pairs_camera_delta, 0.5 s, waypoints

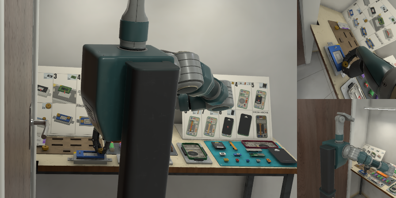R -178 190 1804, -10 95 30, -72 -28 63, 16, tips 15 32 124, 23 63 126, 6 62 124, -10 43 56, -22 42 51. Base. Camera 768, 9 -95 -29

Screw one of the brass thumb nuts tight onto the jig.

position x=-1 y=+0 z=+0 rotation rx=-4.3 ry=+60.5 rz=+17.8 grip=-14 thumb thumb_x=+4 thumb_y=+19 thumb_z=-6 index index_x=-2 index_y=-15 index_z=-5 middle middle_x=+0 middle_y=-7 middle_z=-3 ring ring_x=+0 ring_y=+0 ring_z=+0 little little_x=+0 little_y=+0 little_z=+0 | base forward=+1 left=+0 turn_left=+0.0
